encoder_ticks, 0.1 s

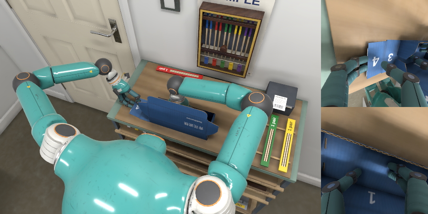R joints 97 33 -86 99 88 -77 153, 409 4 877, 1 -1 -100, 39 -92 1, 60, tips 0 -39 145, 12 38 146, -12 38 147. L joints 62 80 -62 110 -70 60 -54, 404 223 884, -5 -49 -87, 4 -87 49, 29, tips 0 24 145, 12 -22 146, -12 -23 146. Torso joints 471. Base. Camera -128 -234 1855, 48 29 -83, 39 -92 -9
3157,2426,1068,3177,3048,1173,3794,60,0,-39,145,12,38,146,-12,38,147,2756,2958,1338,3299,1254,2727,1436,29,0,24,145,12,-22,146,-12,-23,146,471,0,0,2048

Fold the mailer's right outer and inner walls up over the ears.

3148,2422,1059,3176,3037,1183,3797,60,0,-42,146,12,37,147,-12,34,148,2729,2965,1362,3283,1318,2715,1375,31,0,24,145,12,-25,148,-12,-23,146,470,0,0,2048
